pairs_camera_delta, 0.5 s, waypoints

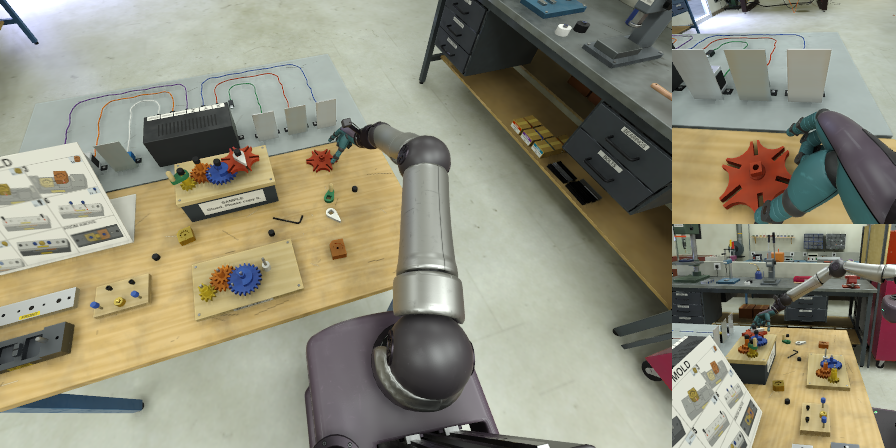R -14 -270 1094, -61 47 64, -10 -84 53, 66, tips 15 -8 124, 15 102 125, 6 44 74, -10 41 66, -22 39 60. Base. Camera 837, 0 -53 -85

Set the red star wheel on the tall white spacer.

position x=-35 y=+27 z=+32 grip=-1 thumb thumb_x=+0 thumb_y=+0 thumb_z=+0 index index_x=+0 index_y=+1 index_z=+0 middle middle_x=+0 middle_y=+0 middle_z=+0 ring ring_x=+0 ring_y=+0 ring_z=-1 little little_x=+1 little_y=+0 little_z=+0 | base forward=+0 left=+0 turn_left=+0.0
